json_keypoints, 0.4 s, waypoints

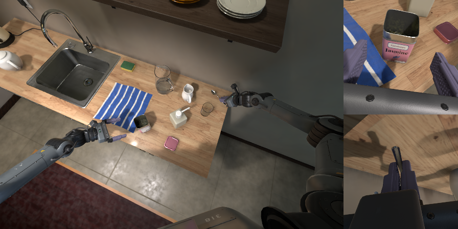R 536 -470 48, 53 23 -82, -40 92 0, 7. L 489 201 151, 15 -87 -47, -99 -17 0, 94. Base. Camera 214 -15 880, 35 -10 -93, -28 -96 0
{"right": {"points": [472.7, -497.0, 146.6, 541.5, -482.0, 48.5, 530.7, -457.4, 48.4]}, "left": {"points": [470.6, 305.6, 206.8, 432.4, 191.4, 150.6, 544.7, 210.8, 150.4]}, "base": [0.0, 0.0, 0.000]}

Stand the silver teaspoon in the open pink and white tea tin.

{"right": {"points": [472.8, -497.3, 217.0, 539.4, -479.3, 118.3, 533.4, -460.3, 119.7]}, "left": {"points": [470.7, 305.4, 206.8, 432.5, 191.3, 150.6, 544.8, 210.7, 150.4]}}
